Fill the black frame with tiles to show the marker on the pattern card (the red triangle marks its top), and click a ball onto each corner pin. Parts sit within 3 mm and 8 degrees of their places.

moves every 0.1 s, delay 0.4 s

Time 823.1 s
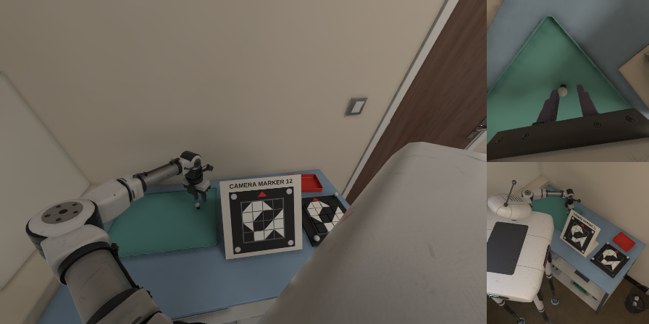C536 R452654377501600500591499459035e418575296 E460537

hold
R500507500
R500513500
R500515500
R500514500
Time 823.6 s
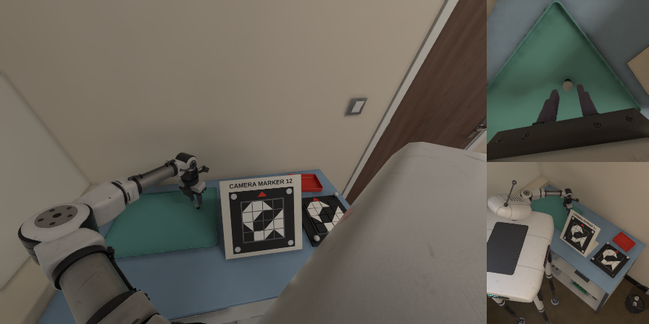C536 R449655376500600499592500460035e417575294 E460537

R500511500
R500507500
R500503500
hold
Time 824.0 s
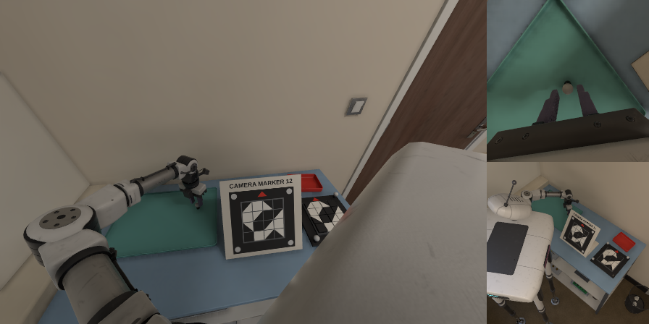C536 R449659376500600499592500460035e417578294 E460537

R500500500500500500465
hold
hold
hold
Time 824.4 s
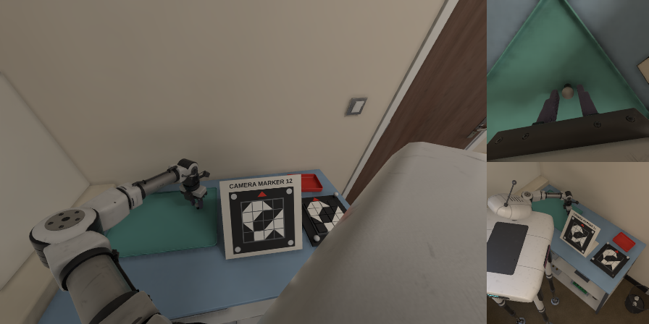C536 R449662376500600499592500460035e417580295 E460537

hold
hold
hold
hold
R501490500
